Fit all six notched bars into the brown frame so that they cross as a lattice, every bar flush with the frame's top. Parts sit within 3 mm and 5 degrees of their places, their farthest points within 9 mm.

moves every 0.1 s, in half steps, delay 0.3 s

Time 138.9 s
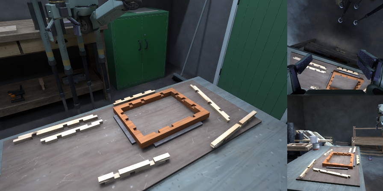C534 R405561462500600500564500577120e483522502

hold
B504501499
B514503497
B527506494
B541509490
B551511488
B559512486
B563512485
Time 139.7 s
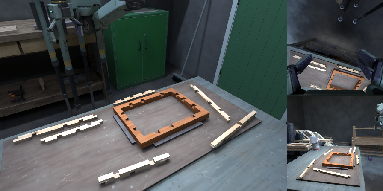C534 R410561458500600500565500576120e487522498

B563513485
B559512486
B553511487
B543509490
B531507493
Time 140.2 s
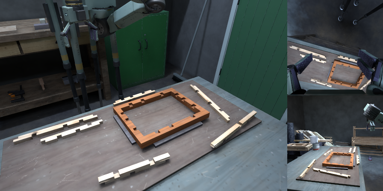C534 R432561440500600500569500573120e510522478

B517504496
hold
hold
hold
hold
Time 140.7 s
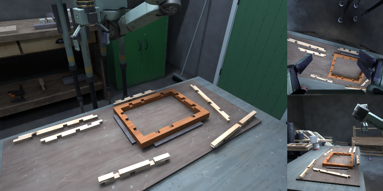C534 R444561430500600500571500571120e525522463

hold
hold
hold
B505505500
B515514500
B525523500
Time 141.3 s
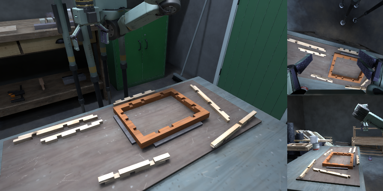C534 R444561430500600500571500571120e525522463

B529527500
B526524500
B516515500
hold
hold
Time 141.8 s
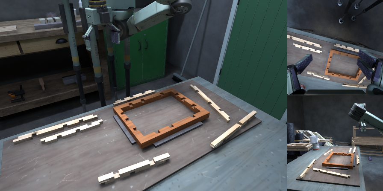C534 R458561430500600500571500571120e537522463

hold
hold
hold
hold
R486514486500490500460
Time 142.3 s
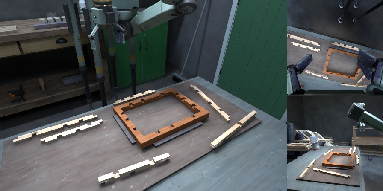C534 R461561430500600500571500571120e543522462

R470530472500480500460
R454546458500470500460e467514445
R446552451500466500460e460522434
R442558447500462500460e455528431
R441558445498460499460e452532432
R441558445497462501460e451526442
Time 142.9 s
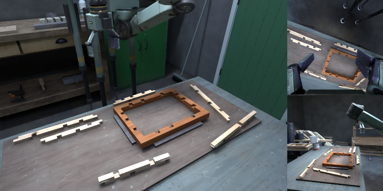C534 R456567425500600500561500579110e538522457

R441558445497462501460
R441558447497460501460
R439558446497460501467
R439558444497460501500
R441558445499462502500
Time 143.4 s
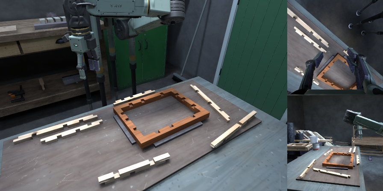C534 R440582410501600501531499595065e525528440

R439560444499460502500
R441560445497460501500
R442562447497462501500
R447566451497462501500
R455568458500462500500
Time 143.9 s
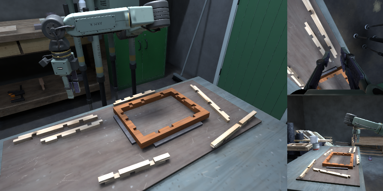C534 R425598396500600501495499600032e508532429

R465566466497466501500
R475560476497474501500
R484546486497480501500
R492526493
R499508497499496502500
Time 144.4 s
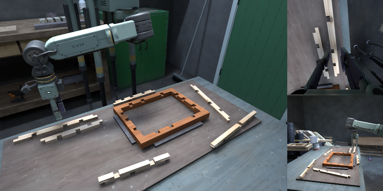C534 R412615385501600501462500593032e493541421

hold
R502500501500500500500
R500502500
R498512499
R498524499
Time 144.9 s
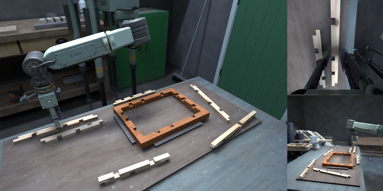C534 R410621383500600500454500589032e491544420

R500528500
R500524500500500500468
R500516500
R500510500
hold
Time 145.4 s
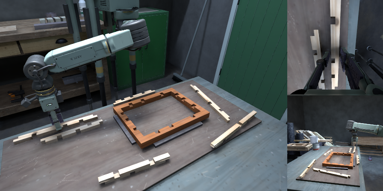C534 R410625382500600500454500589032e490546420

hold
R500482500
R500458500
R504436499498496499500
R509430503498488499500
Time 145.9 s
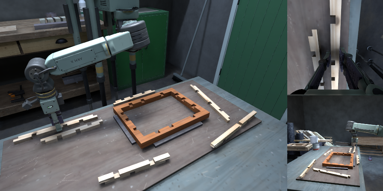C534 R410627382500600500454500589023e490547420

R519444505496476499500
R530464506497466497500
R540484508498462495500
R543492509496462494500
R545498510496462494500
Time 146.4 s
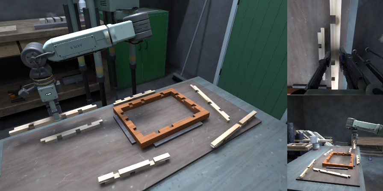C534 R412613383501600498446502584023e493539422

R543500511496462494500
R545500512496462494500
R545500512496462494500e530498511
R545500510498464495500e532516505
R545500510498462493500e527508508
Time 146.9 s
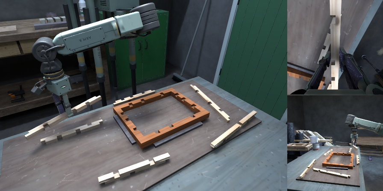C534 R423611385506600496421508561023e500533425

R545500510498462493500
R543500511498462493500
R545500512498462493500e527508508
R547500513500462494500e530518506
R545500512500462494500e524508509
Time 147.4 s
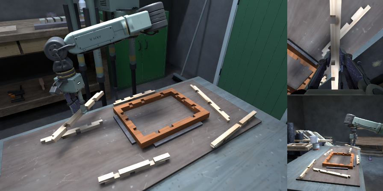C534 R435611388513599496406514530023e507533428

R543500511501462492500
R545500512501462492500
R545500512500462494500
R543498511502462494500
R543498511503462492500
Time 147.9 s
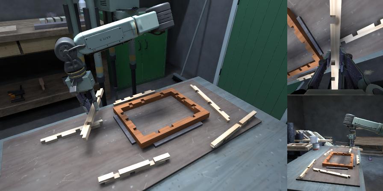C534 R447611391520598501402520495023e514534431

R545500510503462492500
R545500512503464492500
R543500511504464495500
R543500511504462495500
R545500512505460493500
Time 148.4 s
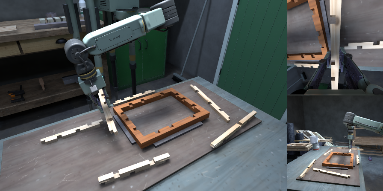C534 R459611395524597510411526462023e519531435

R545498512505462493500
R545498512504462495500
R545500512506462496500
R543500511506462496500
R543500511506462496500
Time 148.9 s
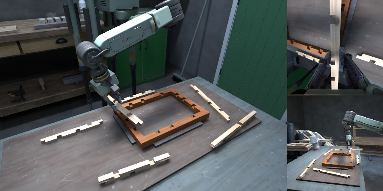C534 R470611398523595522431532436023e524530439

R543498511506464496500
R542498513506462496500
R542500513505462498500
R545500512507462498500
R543500511507462498500
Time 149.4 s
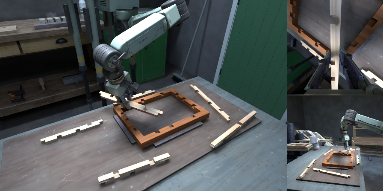C534 R481611401517593534458538418023e530529444

R543500511507462498500
R543500511507462498500
R543498511506464500500
R543500511506462500500
R541500511506462500500
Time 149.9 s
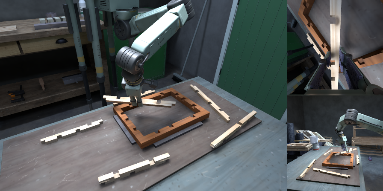C534 R493611404505590543489543410023e537529450

R543502511508462501500
R543504511508464503500
R541510511506462502500
R537516509506462502500
R527524508506470502500
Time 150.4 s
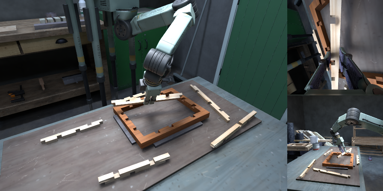C534 R504611407489587547520549415023e543530458

R518526504504480501500
R508518501502490501500
R502506501500496500500
R500500500
hold
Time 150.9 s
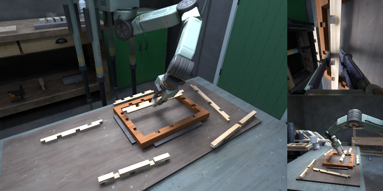C534 R512615409474585546542553426023e549534463

R500502500
R500506500
R500510500
R502510501
R500508500
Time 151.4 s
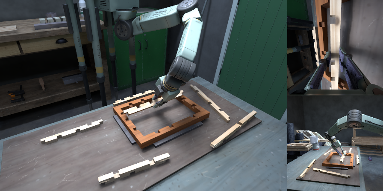C534 R513616409473585546543553427023e549534464

R501504498
R499502497
R500504500
R500506500
R500506500
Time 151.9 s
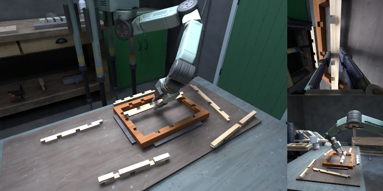C534 R513619409473585546543553427023e549535463

R500504500
R500502500
hold
hold
R500500500500500500519
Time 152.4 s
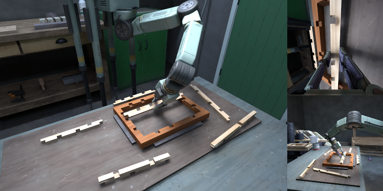C534 R513620409473585546543553427023e549536463

hold
hold
hold
hold
hold
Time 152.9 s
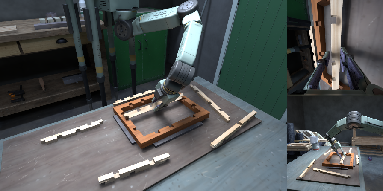C534 R513620409473585546543553427033e549536463

R500500500492500497500
R499502502483500489500
R499502504474500484500e514476539
R499502504472500483500e519486547
R499502502472500483500e517488547
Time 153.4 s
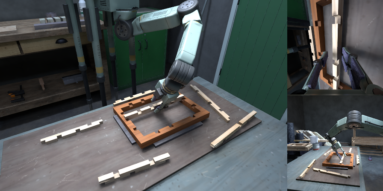C534 R513620409474587543544550425042e549535464

R499504502470500483500e514486543
R499504502470500483500e515492541
R499504502472500483500e517500542
R499504502472502483500e517510540
R499504504472502483500e518516538
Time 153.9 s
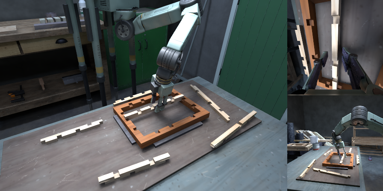C534 R512621410489598519550522416042e553530475

R499504504479500488500
R498502499489500496500e506508513
R500500500496500499500
R500500500
hold
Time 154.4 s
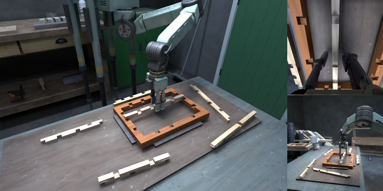C534 R512622410502600496550496414042e557532484

R500500500502500501460
R500500500502500501460
R500500500500500500460
R500500500500500500462
hold
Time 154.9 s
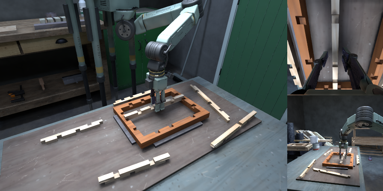C534 R512622410502600496550495414040e557533485

hold
hold
hold
hold
R504498495
